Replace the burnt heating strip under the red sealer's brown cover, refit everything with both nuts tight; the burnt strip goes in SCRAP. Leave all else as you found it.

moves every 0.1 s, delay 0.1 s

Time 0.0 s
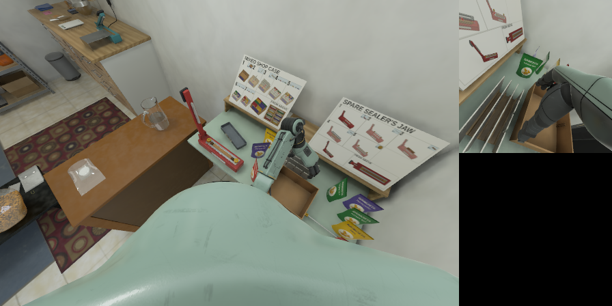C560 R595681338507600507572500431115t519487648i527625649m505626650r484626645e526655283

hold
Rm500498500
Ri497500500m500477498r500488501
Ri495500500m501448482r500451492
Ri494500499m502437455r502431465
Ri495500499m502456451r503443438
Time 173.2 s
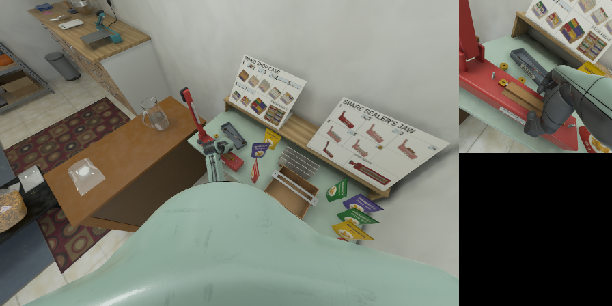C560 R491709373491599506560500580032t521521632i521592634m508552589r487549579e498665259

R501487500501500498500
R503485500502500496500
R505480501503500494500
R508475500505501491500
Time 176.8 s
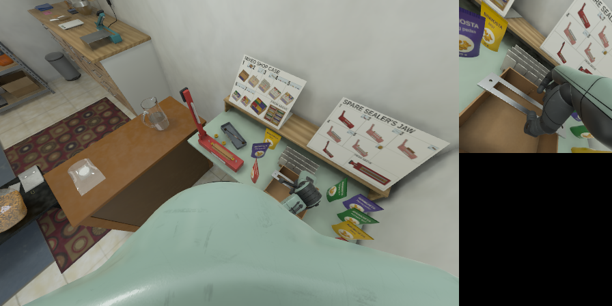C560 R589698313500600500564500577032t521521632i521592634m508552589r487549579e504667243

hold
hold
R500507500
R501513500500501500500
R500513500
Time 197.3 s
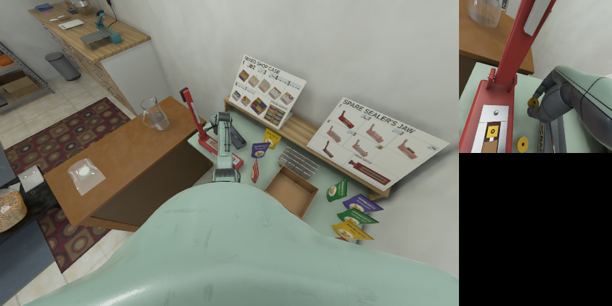C560 R477706412500600501469499595009t519538648i520578650m509554575r487552567e497649298

R497483492499517500500
R497488489500516500500
R496492486500516499500
R495495483499517499500
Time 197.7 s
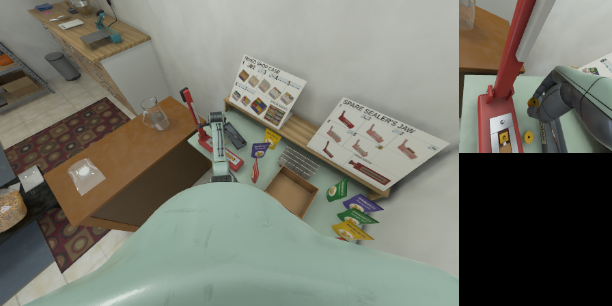C560 R476700407500600500494500600009t519538648i520578650m509554575r487552567e494653292

R495498481499517500500
R494500479500517500500
R494501479500517499500
R495500479499516499500
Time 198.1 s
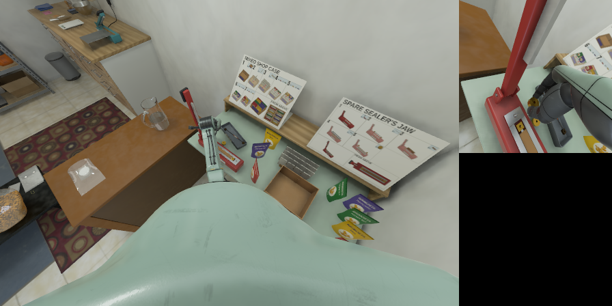C560 R474699398500600501521499598009t519538648i520578650m509554575r487552567e491657284

R495500481499515500500
R495500483499513500500
R496500487499510499500
R497500490500508499500
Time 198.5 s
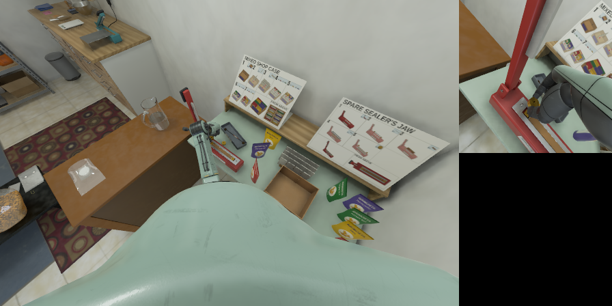C560 R472699390500600501540500592009t519538648i520578650m509554575r487552567e489659280

hold
R499501499499501500500
R500500500
hold
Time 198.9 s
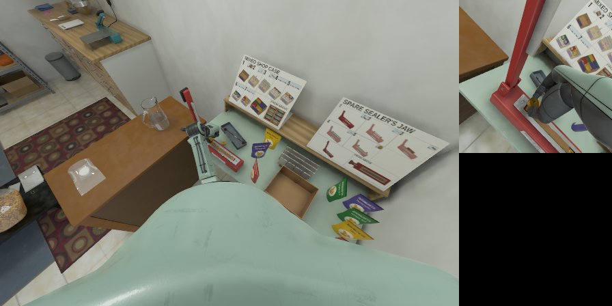C560 R471699389500600500544500590009t519538648i520578650m509554575r487552567e489659280

R499500500
R495501503
R491503507t503517495
R491504507
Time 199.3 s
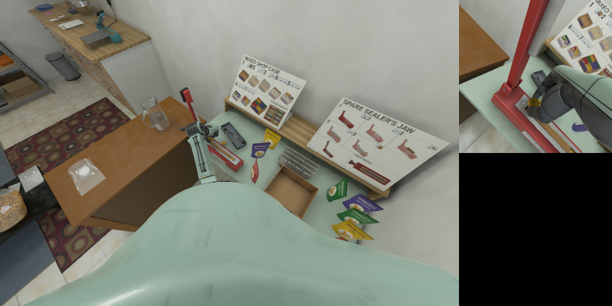C560 R469700391500600500544500590009t520538648i520578650m509554575r487552567e487658281

R493503506
R496504503
R499505500
R500505500
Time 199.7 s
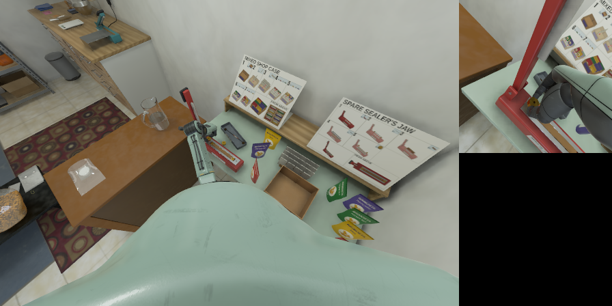C560 R467702392500600500544500590009t520537648i520578650m509554575r487552567e487657283

R500505500
R500505500
R500504500
R500502500
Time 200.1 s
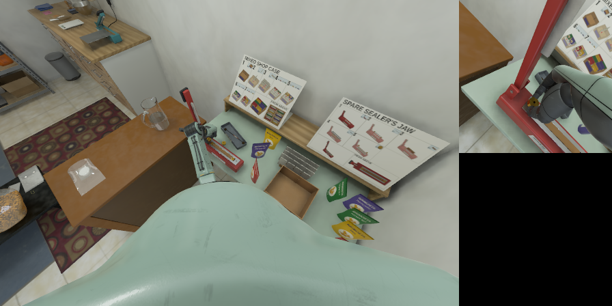C560 R467704392500600500544500590009t520537648i520578650m509554575r487552567e487657282

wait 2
Rt501513496i502486496
Rt501505499i501495499
Rt500499500i500501500
hold
Ri500501500
Rt501500500
Rt500498500i499503500
Rt500492500i499507500m500499504r500498503
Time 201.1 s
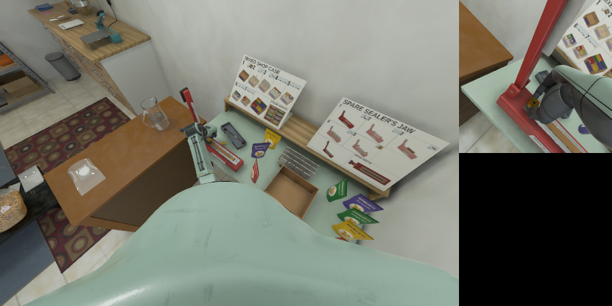C560 R467704392500600500544500590014t520534649i520580650m509554575r487552567e487657282

Rt500489500i499508500m500498508r500497507
Rt500493500i500504500m500498509r500497508
Rm499500507r500499507
Rm499501506r500500505
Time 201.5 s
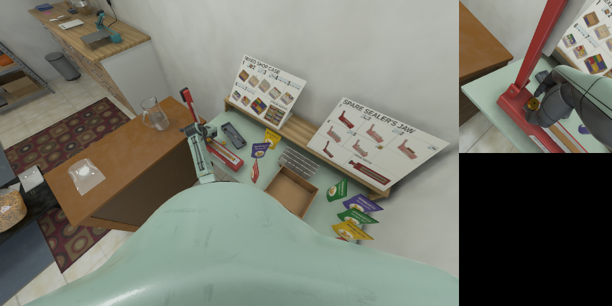C560 R467704392500600500544500590025t520525649i520587650m508552585r487549576e487657282

Rm500500503
Rm500500503r500500502
R500500499
R497500493
R495500488
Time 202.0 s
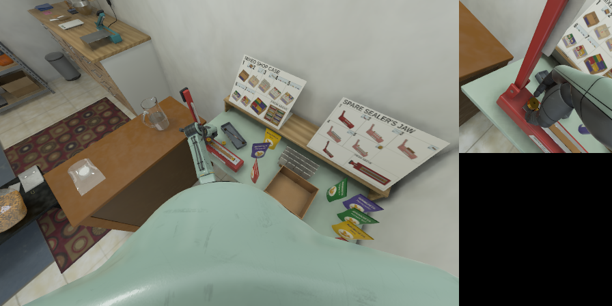C560 R467704392500600500544500590026t520525649i520587650m508552589r487549579e487658281

R500501488
R506500490
R507501489i500494499
R504501488i500493499
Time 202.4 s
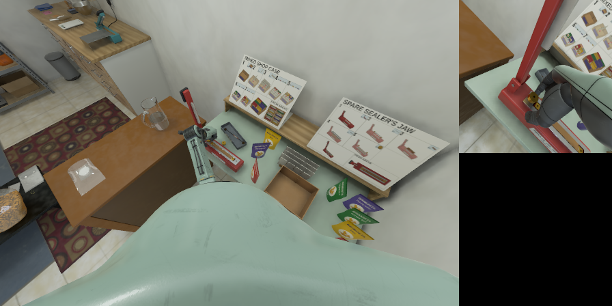C560 R468704387500600500544500590028t520525649i519592651m508552590r487549579e488660277

R500500488i500492499
R496500490
R492500493i501493499
R488500496i501494499
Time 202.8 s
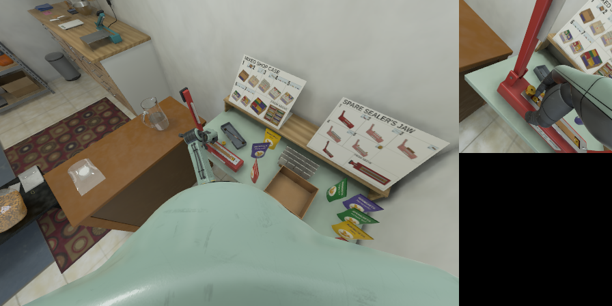C560 R468704382500600500544500590026t520525649i519589650m508552590r487549579e489661274

R485500499i501493499
R482500503
R483501508i500498500
R487502511i500503501
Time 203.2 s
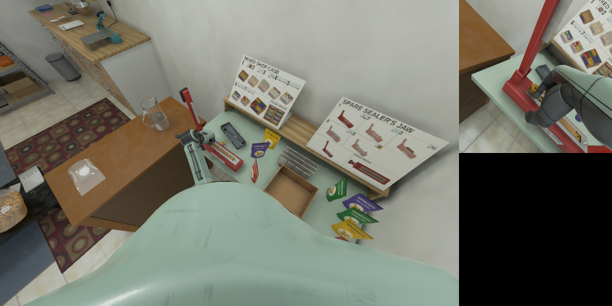C560 R462704382500600500545500589022t520525649i520579648m508552590r487549579e486660276

R493501512i499506501
R498500512i499507502
R502500511i498508501
R506500510i498509501
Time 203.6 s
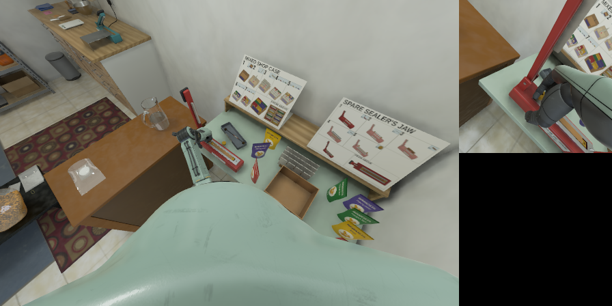C560 R459704386500600500544500590022t520525649i521581649m508552590r487549579e484658279

R510500509i498510501
R513500506i498510501
R515500501i498509501
R516501497i498505500
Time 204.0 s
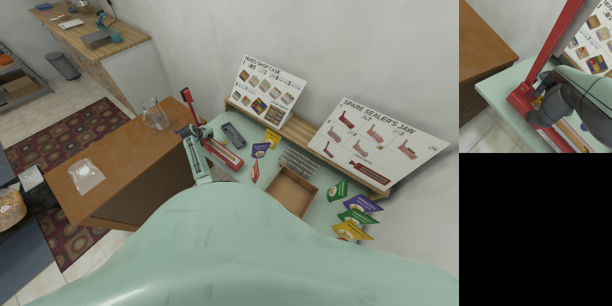C560 R463704389500600500543500590027t520525649i520591651m508552590r487549579e486658280

R513500493i498500500
R509500492i499498500
R507501491i500496499
R504500490i500495499
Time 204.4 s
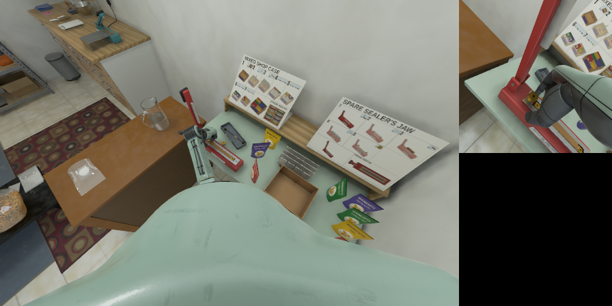C560 R468705387500600500544500590029t520525649i518593651m508552590r487549579e488660277

R500500489i500494499
R496500490
R492500493i500494500
R489500496
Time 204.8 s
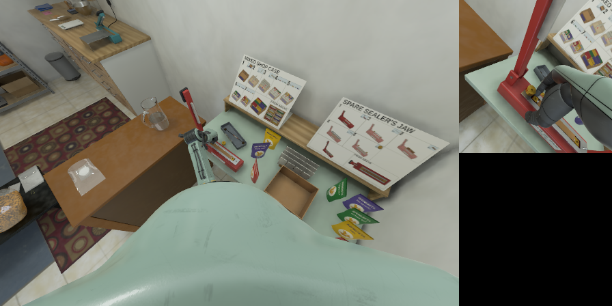C560 R468704382500600500544500590027t520525649i519591650m508552590r487549579e488661274

R486500500i501494499
R484500503i500496499
R482500508
R485500513
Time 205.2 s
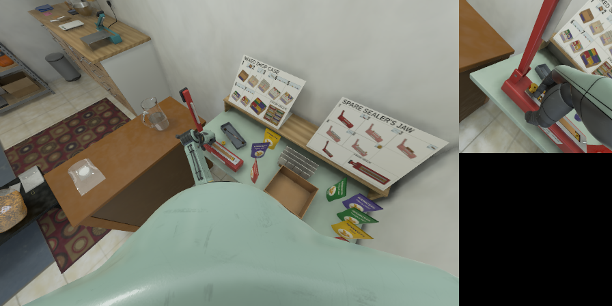C560 R462704382500600500545500589023t520525649i520581649m508552590r487549579e486660276

R492501513i499505501
R497500512i499507501
R502500511i499508502
R506500510i498508501
